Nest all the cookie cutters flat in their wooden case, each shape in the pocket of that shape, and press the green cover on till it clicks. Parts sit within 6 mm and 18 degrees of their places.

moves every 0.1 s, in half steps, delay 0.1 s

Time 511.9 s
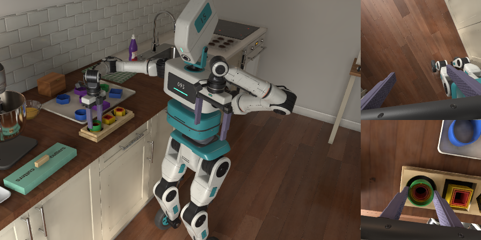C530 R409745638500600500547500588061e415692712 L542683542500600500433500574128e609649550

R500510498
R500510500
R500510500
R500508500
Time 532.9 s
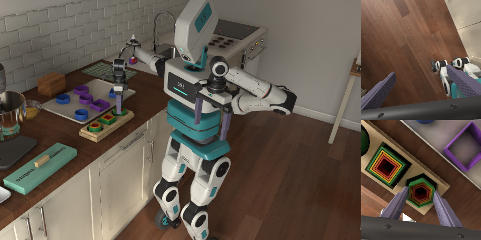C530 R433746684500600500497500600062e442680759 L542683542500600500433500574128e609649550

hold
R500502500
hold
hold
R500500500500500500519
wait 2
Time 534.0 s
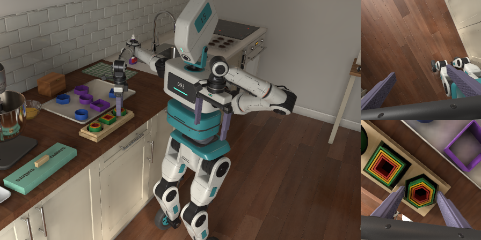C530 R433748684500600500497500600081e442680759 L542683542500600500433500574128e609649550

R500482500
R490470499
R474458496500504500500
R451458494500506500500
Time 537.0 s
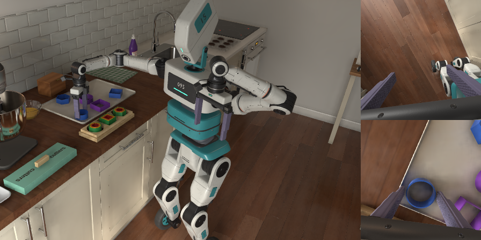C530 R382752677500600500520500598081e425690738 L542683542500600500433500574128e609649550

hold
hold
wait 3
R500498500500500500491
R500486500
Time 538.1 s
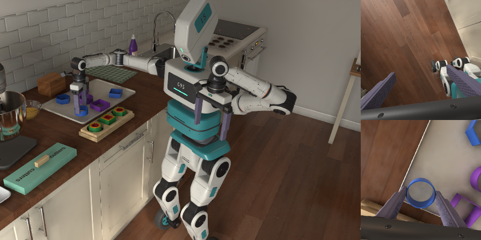C530 R382744677500600500520500598071e425689738 L542683542500600500433500574128e609649550

R538442449500512500500
R549460430500516500500
R554480422500518498500
R558494419500516498500
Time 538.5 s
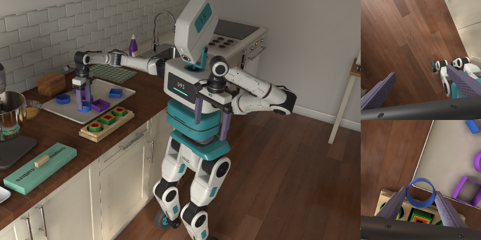C530 R390734665499600500530500595071e421688732 L542683542500600500433500574128e609649550

R558498419500516498500e479500441
R558502419500516500500e481488441
R554506422500516500500e486494445
R545514436498512500500e490504455
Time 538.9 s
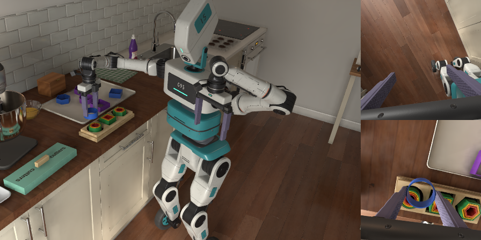C530 R403733647500600501542499591071e417688719 L542683542500600500433500574128e609650550

R533522455498508498500e495508468
R518520476
R505516492
R500510498
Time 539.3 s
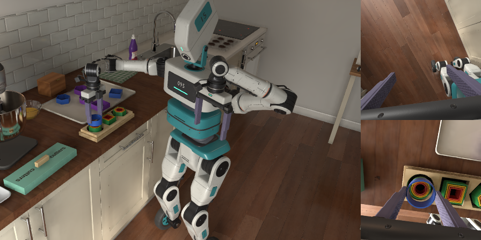C530 R409737639500600500546500589071e415689711 L542683542500600500433500574128e609649550

hold
R500500500
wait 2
R500504500
R500510500
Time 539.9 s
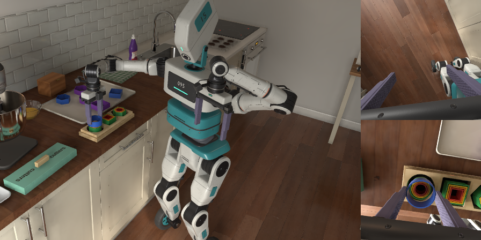C530 R409738639500600500546500589071e415690711 L542683542500600500433500574128e609649550

R500512500
R500512500
R500510500
R500510500
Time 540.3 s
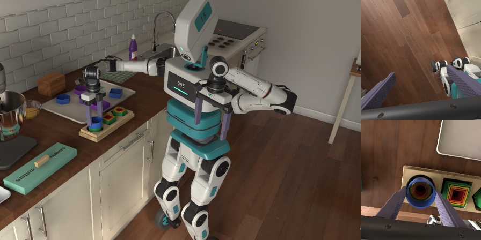C530 R409741639500600500546500589071e415691711 L542683542500600500433500574128e609649550

R500510500
R500512500
R500512500
R500512500
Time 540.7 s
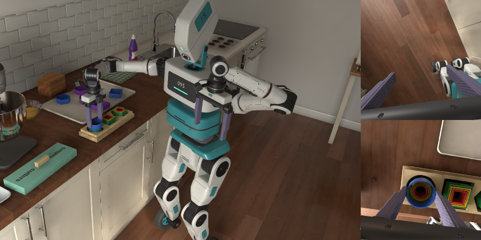C530 R409743639500600500546500589071e416692712 L542683542500600500433500574128e609649550

R500510500
R500510500
R500512500
R500512500
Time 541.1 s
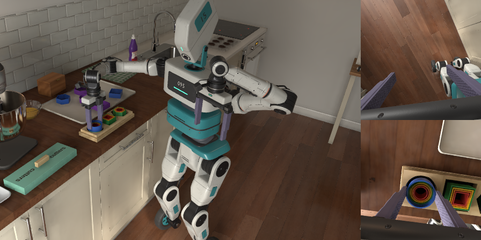C530 R409745638500600500546500589071e416693712 L542683542500600500433500574128e609649550

R500512500
R500510500
hold
hold
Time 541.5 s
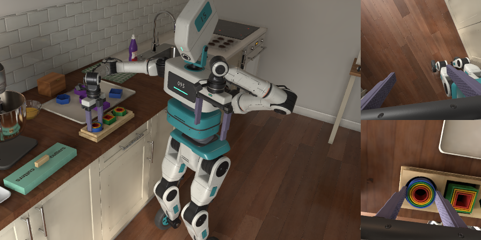C530 R409748638500600500546500589071e416693712 L542683542500600500433500574128e609649550

R500500500500502500510
hold
R500500500500500500500
hold
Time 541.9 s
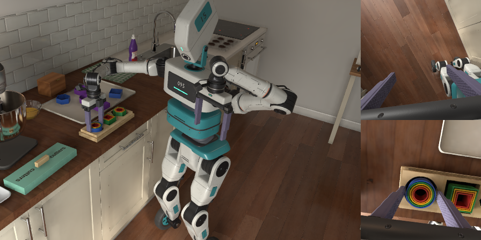C530 R409748638500600500547500588081e416693712 L542683542500600500433500574128e609649550

R500494500
R500482500
R501468508
R502458528500496500500
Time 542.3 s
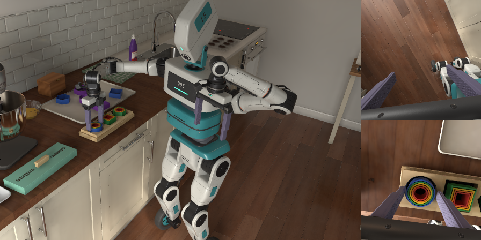C530 R409745639500600500547500588081e416693712 L542683542500600500433500574128e609649550

R504458556500494500500
R506470582500492500500
R506484600500490500500
R506494604500488498500
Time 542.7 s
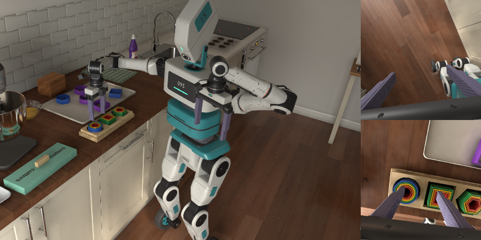C530 R410738653499600500542501591081e418689722 L542683542500600500433500574128e609649550

R508498604502488498500
R508500604502488500500
R506500604502488500500
R506500606502488498500
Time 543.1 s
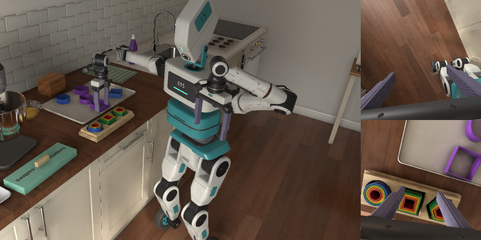C530 R411737675499600499534501594081e429685744 L542683542500600500433500574128e609649550

R506500606502486498500
R508500604500486500500e588470571
R508500604500488500500
R506500604500488500500
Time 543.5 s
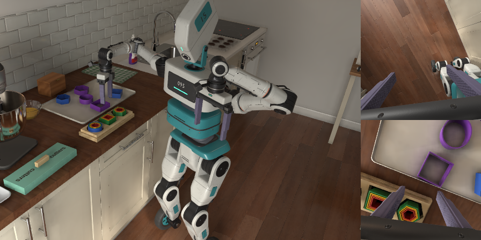C530 R413737698500600499524501597081e447678762 L542683542500600500433500574128e609649550

R506500604502486500500
R506498604502486500500
R506500604502488500500
R506500606502490500500e576498520
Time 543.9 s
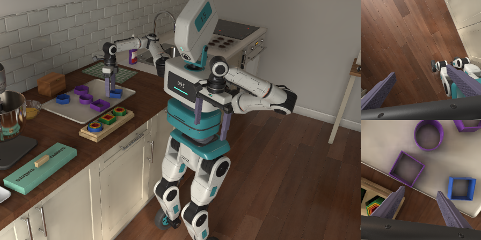C530 R415737721500600499514501599081e467673772 L542683542500600500433500574128e609649550

R506504604502490500500
R506510602502488500500
R507518590502490500500
R505528568502494500500
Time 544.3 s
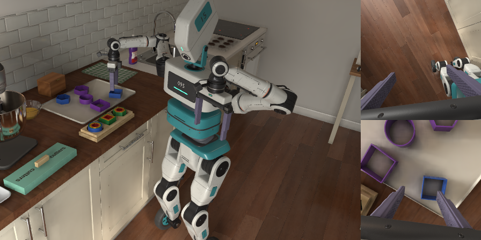C530 R416739744500600500506500600081e483672775 L542683542500600500433500574128e609649550

R501532542
R499524518
R500514504
R500506500500498500500
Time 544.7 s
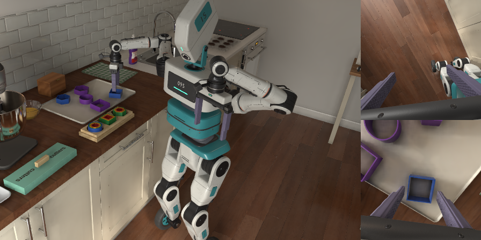C530 R417744751500600500504500600081e487672776 L542683542500600500433500574128e609649550

hold
R500500500500500500500
hold
R500504500e502510500
R500512500e500514500
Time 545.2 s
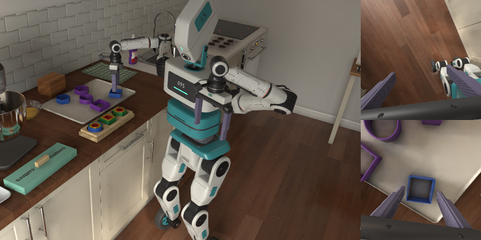C530 R417745751500600500504500600081e488672776 L542683542500600500433500574128e609649550

R500520500
R500528498
R502532498
R502522500
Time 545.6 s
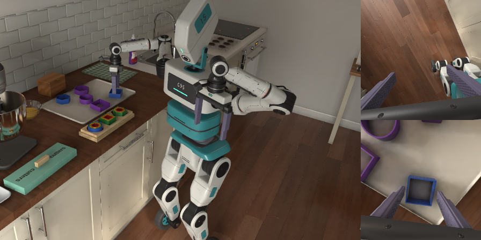C530 R417749751500600500504500600081e487674776 L542683542500600500433500574128e609650550

R500510500
hold
hold
R500500500500500500484
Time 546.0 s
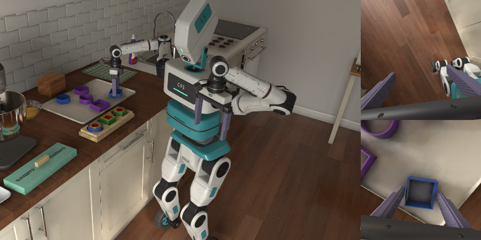C530 R417752751500600500504500600081e487675776 L542683542500600500433500574128e609650550

hold
hold
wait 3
R500498500500500500491
R500488500
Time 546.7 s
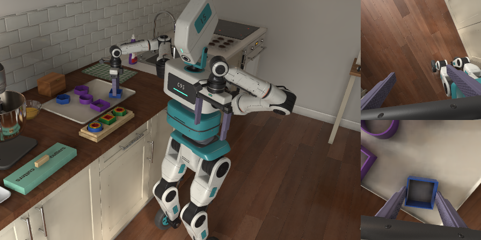C530 R417752751500600500504500600071e487675776 L542683542500600500433500574128e609650550

R500472500
R502450496500502500500
R501432488500504500500
R503432458500508500500e484494497
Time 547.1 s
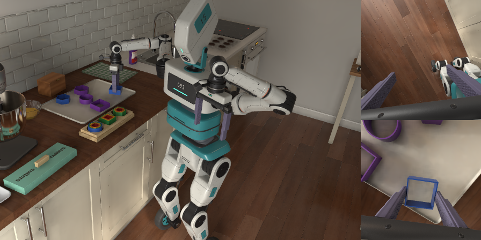C530 R417744751500600500505500600071e488673776 L542683542500600500433500574128e609650550

R502442426500512498500
R502464404500512498500
R506484393500514500500
R507496389498516500500
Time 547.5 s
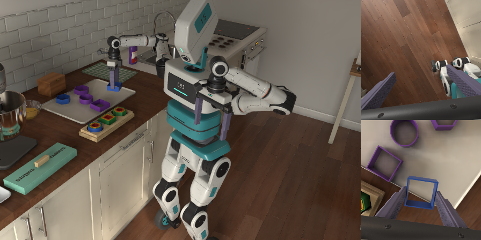C530 R418733734500600501513499599071e482671775 L542683542500600500433500574128e609650550

R505500387498516500500
R505500387498516500500e412516475
R505500389498516500500e405526467
R505500389498518500500
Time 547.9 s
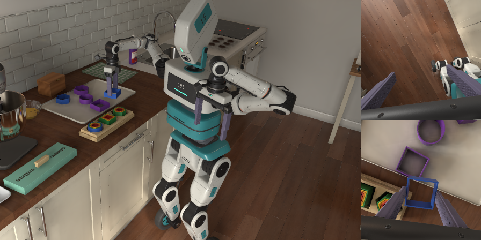C530 R419733709500600501525499597071e465672771 L542683542500600500433500574128e609650550

R505500389498518498500
R505500389498516498500
R505502389498516500500
R505502391498516502500
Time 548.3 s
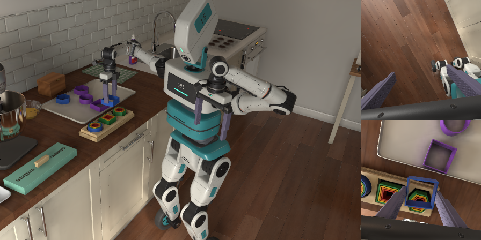C530 R420733685500600501537499593071e442680758 L542683542500600500433500574128e609649550

R506504393498514500500
R503512409498510500500
R503520434500506500500
R503520464
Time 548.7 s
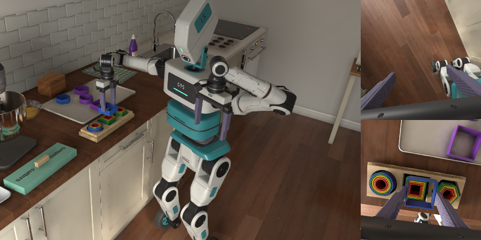C530 R421735664500600500546499589071e424690737 L542683542500600500433500574128e609649550

R501518486
R500512498498500500500
hold
hold
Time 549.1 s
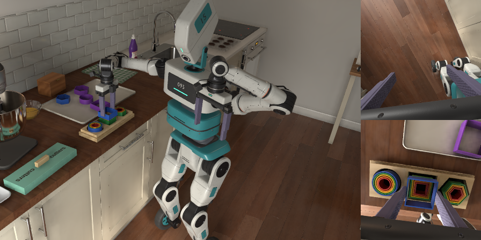C530 R421738661500600500547500588071e422692733 L542683542500600500433500574128e609649550

hold
R500502500
R500506500
R500510500
R500512500
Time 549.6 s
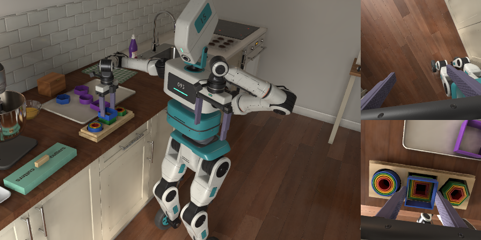C530 R421739661500600500547500588071e422692733 L542683542500600500433500574128e609650550

R500512500
R500510500
R500510500
R500510500
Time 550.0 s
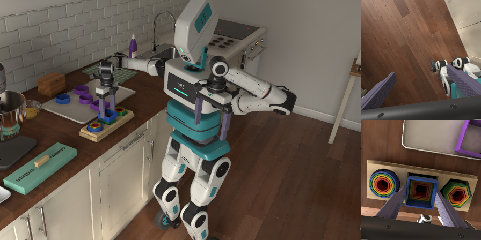C530 R421742661500600500547500589071e423693734 L542683542500600500433500574128e609650550

R500512500
R500512500
R500510500
R500510500
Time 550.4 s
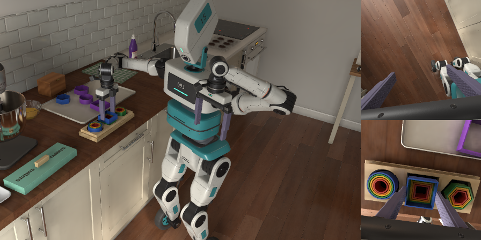C530 R421744661500600500547500588071e423694734 L542683542500600500433500574128e609650550

R500512500
R500512500
R500512502
R500510500
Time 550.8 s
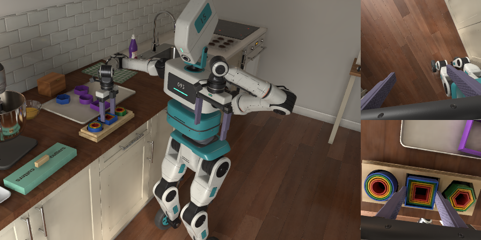C530 R421747661500600500547500588071e423694735 L542683542500600500433500574128e609650550

R500506500
hold
hold
R500502500500500500510
hold
